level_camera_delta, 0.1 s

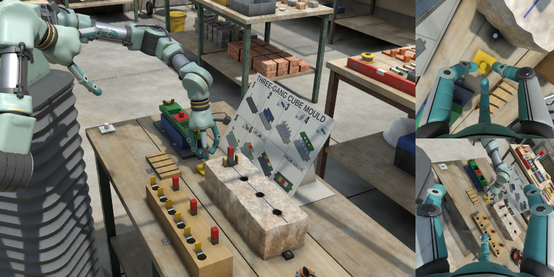R -279 365 1041, 38 58 72, 89 -2 -45, 142, tips 0 -82 147, 71 41 147, -71 41 147. L -3 756 1265, 11 98 -16, 6 -16 -98, 32, tips 0 24 146, 20 -12 146, -20 -12 147. Base. Camera 831, 0 49 87, 100 0 0

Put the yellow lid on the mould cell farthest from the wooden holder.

R500500500 L500504500499501501501t500500500i500499500m500500500 B500500500
